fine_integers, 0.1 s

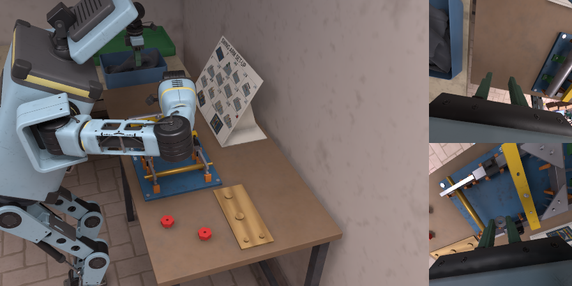R 429 -126 137, 1 -1 -100, 21 98 0, 23. L 395 385 182, 0 0 -100, 1 -100 0, 36. Base. Camera 133 -1350 1036, 27 76 -60, 95 -32 2
42908,-12636,13731,3245,31188,-84,2312,39502,38477,18167,-31381,-97,76,3567,0,0,0

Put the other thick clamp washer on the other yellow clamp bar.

41479,-7211,13061,796,31379,-108,13,39491,38454,18180,-31388,-97,73,3567,6,-23,1
